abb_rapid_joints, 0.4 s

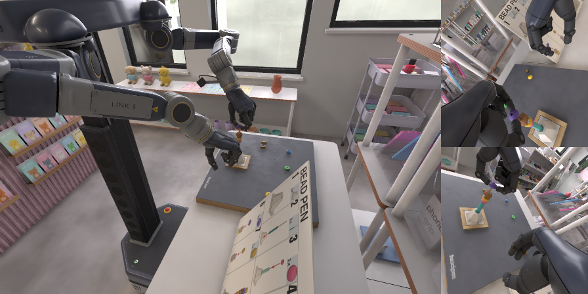R joints 61 99 -111 112 84 -30 11, 447 -168 168, 0 0 -100, 73 68 0, 30, tips 15 24 125, 24 69 125, 6 69 125, -10 40 66, -21 39 60. L joints 35 81 -97 110 50 -59 50, 457 21 176, 3 -2 -100, -82 57 -3, 7, tips 17 -31 106, 18 -62 107, 6 -43 70, -10 -41 62, -21 -39 56. Torso joints 699. Base. Camera 602 -642 577, -26 78 -58, 96 29 -4
T_ROB_R: MoveAbsJ [61.2,99.0,-111.4,111.9,83.7,-30.2,10.6], vmax, fine, tool0;
T_ROB_R: g_MoveTo 29.7;
T_ROB_R: Set_thumb [15.2,24.4,124.6];
T_ROB_R: Set_index [23.7,69.0,125.3];
T_ROB_R: Set_middle [6.1,69.2,125.4];
T_ROB_R: Set_ring [-9.8,39.9,66.4];
T_ROB_R: Set_little [-21.4,39.1,60.1];
T_ROB_L: MoveAbsJ [35.3,80.9,-97.2,110.3,50.0,-58.7,49.9], vmax, fine, tool0;
T_ROB_L: g_MoveTo 7.4;
T_ROB_L: Set_thumb [17.2,-30.5,106.0];
T_ROB_L: Set_index [17.8,-62.4,107.4];
T_ROB_L: Set_middle [6.3,-43.4,69.7];
T_ROB_L: Set_ring [-9.6,-40.6,61.8];
T_ROB_L: Set_little [-21.2,-39.3,56.2];
Set_torso [699.2];
Set_base [0.0,0.0,0.0];

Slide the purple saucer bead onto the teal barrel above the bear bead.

T_ROB_R: g_MoveTo 29.4;
T_ROB_R: Set_thumb [15.3,24.7,124.2];
T_ROB_R: Set_index [23.7,69.1,125.9];
T_ROB_R: Set_middle [6.1,68.6,124.9];
T_ROB_R: Set_ring [-10.6,40.0,65.8];
T_ROB_R: Set_little [-21.0,38.4,59.6];
T_ROB_L: MoveAbsJ [37.9,78.1,-98.3,109.1,51.6,-54.8,47.5], vmax, fine, tool0;
T_ROB_L: g_MoveTo 6.0;
T_ROB_L: Set_thumb [17.1,-31.2,105.6];
T_ROB_L: Set_index [17.8,-60.5,106.7];
T_ROB_L: Set_middle [6.3,-43.4,69.6];
T_ROB_L: Set_ring [-9.7,-40.7,61.5];
T_ROB_L: Set_little [-20.8,-39.3,56.7];
Set_base [-0.1,0.0,0.0];
